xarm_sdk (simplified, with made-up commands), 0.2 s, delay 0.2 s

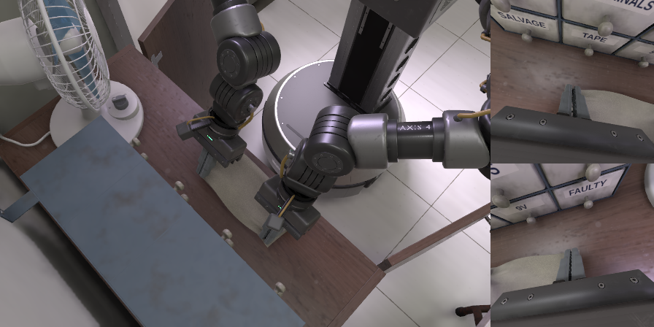R 646 46 826, 48 -2 -87, -3 -100 0, 1. L 651 238 826, 47 -1 -88, -2 -100 0, 4. Camera 822 365 1642, -28 -30 -91, -71 70 -2
right.set_servo_cartesian([646.4, 46.0, 826.2, 179.8, -29.0, -1.5])
right.set_gripper_position(12)
left.set_servo_cartesian([651.4, 238.0, 825.9, -179.8, -28.3, -1.5])
left.set_gripper_position(31)

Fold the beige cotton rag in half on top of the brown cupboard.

right.set_servo_cartesian([650.2, 46.1, 819.8, 179.8, -28.3, -1.4])
right.set_gripper_position(21)
left.set_servo_cartesian([655.5, 238.2, 819.6, -180.1, -29.8, -1.4])
left.set_gripper_position(36)
